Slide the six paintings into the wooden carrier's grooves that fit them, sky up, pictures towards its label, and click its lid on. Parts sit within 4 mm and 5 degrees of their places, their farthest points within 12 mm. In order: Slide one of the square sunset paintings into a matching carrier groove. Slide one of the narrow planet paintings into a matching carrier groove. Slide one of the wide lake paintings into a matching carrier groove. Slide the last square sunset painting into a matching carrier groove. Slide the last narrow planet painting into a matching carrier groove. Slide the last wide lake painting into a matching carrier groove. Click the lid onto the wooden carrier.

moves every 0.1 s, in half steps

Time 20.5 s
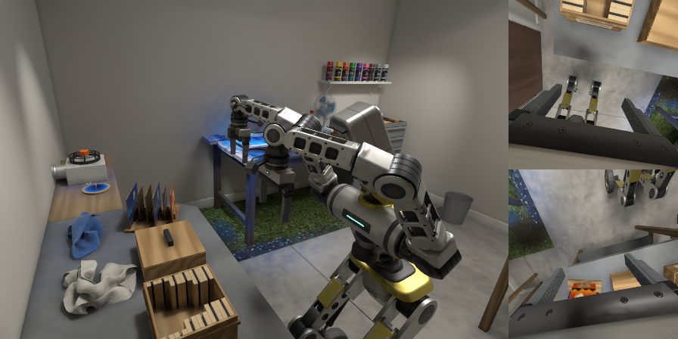C520 R486591527500600500544500410110e543550484 L515595425500600500456500590110e578555394

hold
R500498500 L500498500
R500490500e500490500 L500490500e500490500
R500478500e500478500 L500480500e500478500
R500468500e500466500 L500468500e500466500
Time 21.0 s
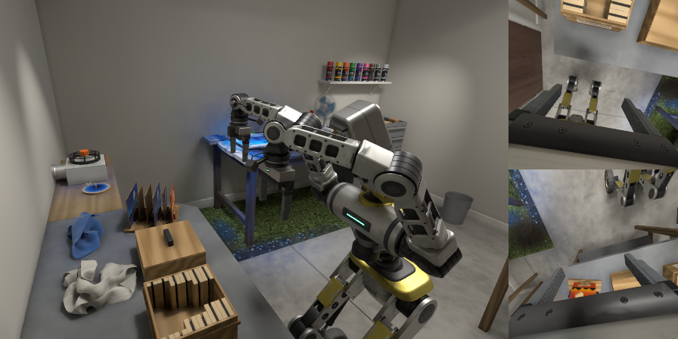C520 R486589527500600500544500410110e543548484 L515593425500600500456500590110e578553395

R500462500e500460500 L500460500e500460500
R500454500e500456500 L500452500e500458502
R500446500e500456504 L500446500e498458504
R500450500e500458502 L500450500e500458502
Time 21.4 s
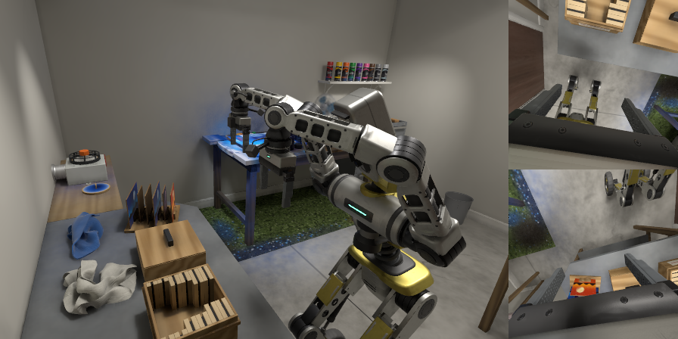C520 R486579527500600500544500410110e543539484 L515582425500600500456500590110e578544395

R500456500e500458500 L500456500e500458500
R500460500e500458500 L500460500e500458500
R500458500e500458500 L500458500e500458500
R500460500e500458500 L500460500e500458500
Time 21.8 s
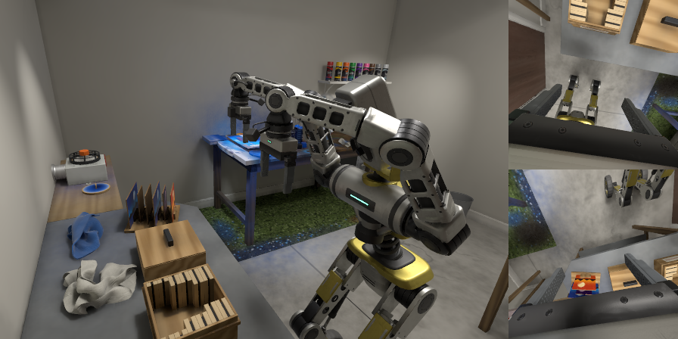C520 R486569527500600500544500410110e543530484 L515573425500600500456500590110e578535395

R500458500e500458500 L500458500e500458500
R500460500e500458498 L500460500e500458500
R500458500e500458500 L500458500e500458500
R500460500e500458500 L500460500e500458500
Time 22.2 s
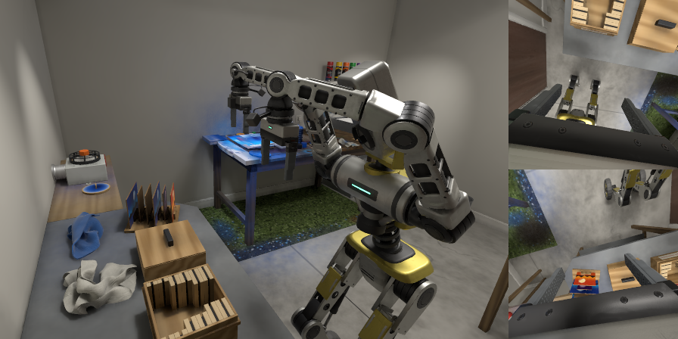C520 R486561527500600500544500410110e543521484 L515564425500600500456500590110e578526395

R500458500e500458500 L500458500e500458500
R500458500e500458500 L500458500e500458500
R500456500e500458500 L500458500e500458500
R500458500e500458500 L500458500e500458500
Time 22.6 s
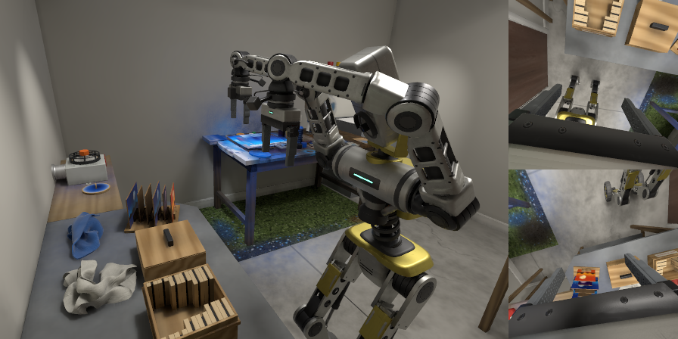C520 R486551527500600500544500410110e543512484 L515555425500600500456500590110e578517395

R500460500e500458498 L500460500e500458500
R500460500e500458498 L500460500e500458500
R500458500e500458500 L500458500e500458500
R500458500e500458500 L500458500e500458500
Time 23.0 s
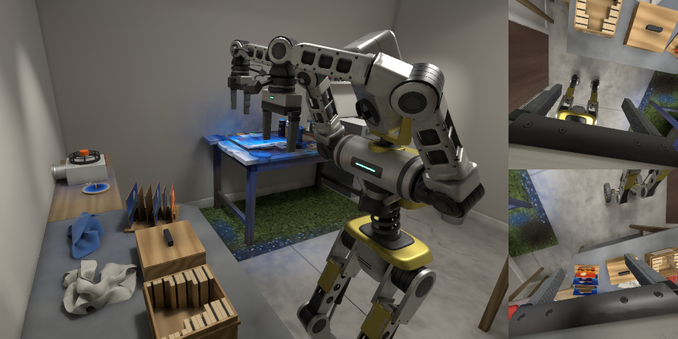C520 R486544527500600500544500410110e543503484 L515548425500600500456500590110e578508395

R500460500e500458500 L500460500e500458500
R500464500e500458498 L500464500e500458498
R500472500e500460496 L500472500e500460494
R500482500e500474496 L500482500e500472496
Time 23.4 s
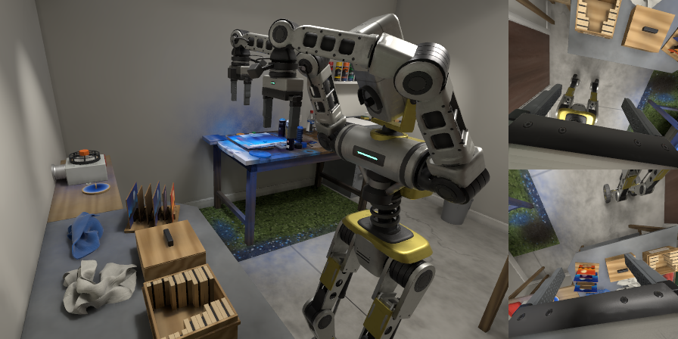C520 R486535527500600500544500410110e543494484 L515539425500600500456500590110e578499395

hold
hold
hold
hold
